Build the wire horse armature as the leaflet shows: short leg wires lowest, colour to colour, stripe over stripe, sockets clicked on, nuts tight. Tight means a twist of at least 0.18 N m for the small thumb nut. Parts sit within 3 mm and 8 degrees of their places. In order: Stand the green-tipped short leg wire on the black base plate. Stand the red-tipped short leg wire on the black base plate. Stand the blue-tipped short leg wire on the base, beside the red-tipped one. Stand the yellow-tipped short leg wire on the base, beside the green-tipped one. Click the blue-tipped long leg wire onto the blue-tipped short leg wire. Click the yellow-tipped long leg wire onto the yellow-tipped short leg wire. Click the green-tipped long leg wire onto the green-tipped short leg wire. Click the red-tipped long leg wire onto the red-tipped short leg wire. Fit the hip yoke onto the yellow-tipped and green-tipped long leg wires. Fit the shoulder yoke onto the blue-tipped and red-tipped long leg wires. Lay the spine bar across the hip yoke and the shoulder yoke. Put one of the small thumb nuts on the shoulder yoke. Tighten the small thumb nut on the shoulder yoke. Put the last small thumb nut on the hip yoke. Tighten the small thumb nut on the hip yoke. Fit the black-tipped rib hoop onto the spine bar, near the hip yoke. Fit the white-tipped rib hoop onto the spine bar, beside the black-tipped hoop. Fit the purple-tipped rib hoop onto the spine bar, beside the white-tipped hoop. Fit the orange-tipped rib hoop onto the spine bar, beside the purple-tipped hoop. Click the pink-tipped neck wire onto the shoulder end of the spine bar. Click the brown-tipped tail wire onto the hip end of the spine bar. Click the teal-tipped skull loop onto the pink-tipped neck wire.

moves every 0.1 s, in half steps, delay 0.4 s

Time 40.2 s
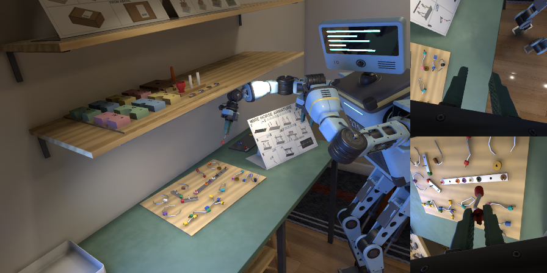C523 R510675649469587463553549569015e602627690 L598640574498593537570528434032e606627487

R541538578504530476500
R547546573507528476500
R553548570508528475500
R557550569508528475500e521504529
R557552567507528476500e520506528
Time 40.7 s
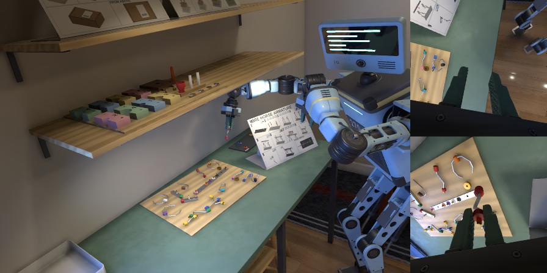C523 R515680673478592468579536550015e605628696 L598640574498593537570528434032e606627487

R556552568507526476500
R551550562507524476500
R542548551506520482500
R527544532504514489500
R511538514
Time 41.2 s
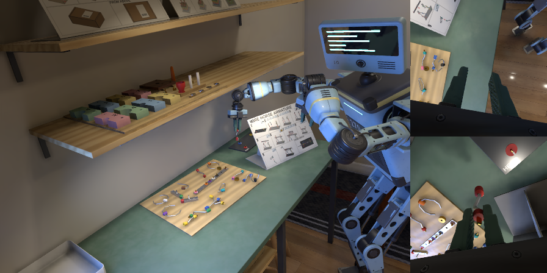C523 R528692690490597478594516530015e611630704 L598640574498593537570528434032e606627487

R503526503
R499512498
R499502498
hold
hold
